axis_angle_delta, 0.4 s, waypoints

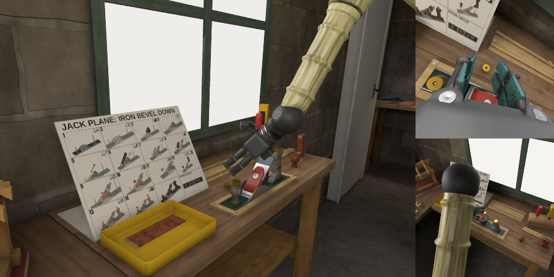R 840 -269 100, 62 -28 -73, -33 -94 8, 44. Base. Camera 773 658 426, 16 -95 -26, -98 -18 3

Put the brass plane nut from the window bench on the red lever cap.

position: 1.8 -1.7 -1.5; rotation: 0.45 0.89 -0.07 27.9
base: 0.0 0.0 0.0
